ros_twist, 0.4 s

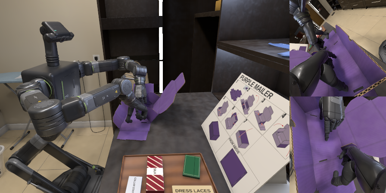R 498 -138 21, -12 -12 -99, 70 69 -17, 27, tips 16 17 107, 16 76 108, 6 43 74, -10 40 66, -22 39 60. L 486 32 14, 9 1 -100, -1 100 0, 71, tips 15 12 123, 15 -105 124, 6 -44 75, -10 -40 66, -21 -39 60. Base. Camera 665 -903 484, -14 91 -39, 99 13 -4

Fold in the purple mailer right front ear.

right_twist: {linear: {x: 0.024, y: -0.107, z: 0.010}, angular: {x: -0.01, y: 0.01, z: 0.65}}
right_gripper: {position: 0.028}
right_thumb: {thumb_x: 0.000, thumb_y: 0.000, thumb_z: 0.000}
right_index: {index_x: 0.000, index_y: 0.000, index_z: 0.000}
right_middle: {middle_x: 0.000, middle_y: 0.000, middle_z: 0.000}
right_ring: {ring_x: 0.000, ring_y: 0.000, ring_z: 0.000}
right_little: {little_x: 0.000, little_y: 0.000, little_z: 0.000}
left_twist: {linear: {x: 0.000, y: 0.000, z: 0.000}, angular: {x: 0.00, y: 0.00, z: 0.00}}
left_gripper: {position: 0.055}
left_thumb: {thumb_x: 0.001, thumb_y: -0.006, thumb_z: 0.000}
left_index: {index_x: 0.000, index_y: 0.000, index_z: 0.000}
left_middle: {middle_x: 0.000, middle_y: 0.000, middle_z: 0.000}
left_ring: {ring_x: 0.000, ring_y: 0.000, ring_z: 0.000}
left_little: {little_x: 0.000, little_y: 0.000, little_z: 0.000}
cmd_vel: {linear: {x: 0.000, y: 0.000}, angular: {z: 0.000}}
